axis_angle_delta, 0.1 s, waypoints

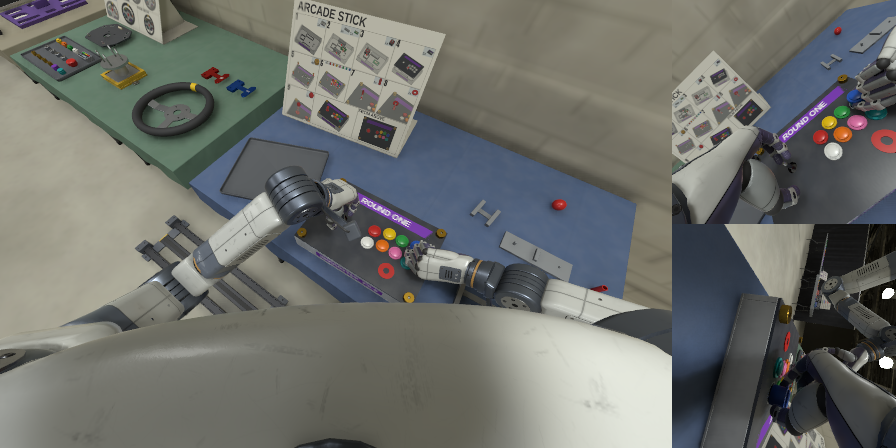R 336 -217 79, 81 11 -57, -14 99 0, 13, tips 15 27 124, 15 66 125, 6 45 62, -10 43 56, -22 42 50. L 402 -30 139, 0 0 -100, -75 66 0, 38, tips 15 -20 125, 24 -73 126, 6 -73 125, -10 -40 66, -21 -39 60. Base. Head -3 62. Camera 114 -3 648, 47 -2 -88, -5 -100 0

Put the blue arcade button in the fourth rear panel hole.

right position: 0.0 0.1 -0.5; rotation: 0.70 0.62 -0.35 0.6; gripper: 0.0; thumb: 0.1 1.3 -0.3; index: 0.1 -1.2 -0.3; middle: 0.0 0.0 0.0; ring: 0.0 0.0 0.0; little: 0.1 -0.2 0.2
left position: 0.0 0.1 0.0; rotation: 0.23 0.29 -0.93 0.3; gripper: 3.8; thumb: 0.0 0.0 0.0; index: 0.0 0.0 0.0; middle: 0.0 0.0 0.0; ring: 0.0 0.0 0.1; little: 0.0 0.0 0.0
base: 0.0 0.0 0.0
head: -0.3 -0.1
